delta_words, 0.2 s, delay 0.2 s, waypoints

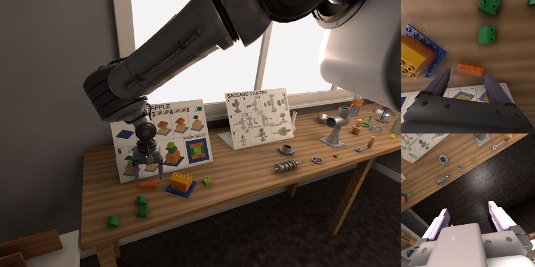R 663 50 793, 0 100 0, 100 0 9, 94. L -175 546 675, 0 100 0, -99 0 -13, 79. Base. Camera 595, 2 46 89, 100 -5 0

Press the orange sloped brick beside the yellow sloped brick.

R right 0 L left 5 down 24 near 6 cw 1 B500500500
